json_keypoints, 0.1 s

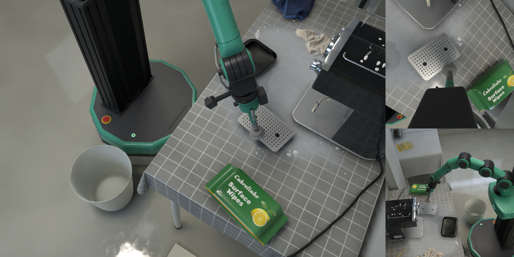R 634 -204 809, 33 7 -94, 67 -72 18, 40. Camera 707 -681 1623, -25 42 -87, 85 52 0
{"arm": {"points": [594.1, -212.0, 921.9, 613.8, -182.0, 803.5, 654.1, -225.1, 814.5]}}

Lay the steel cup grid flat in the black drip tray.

{"arm": {"points": [593.2, -204.3, 921.1, 626.1, -188.7, 806.3, 639.6, -203.1, 809.9]}}
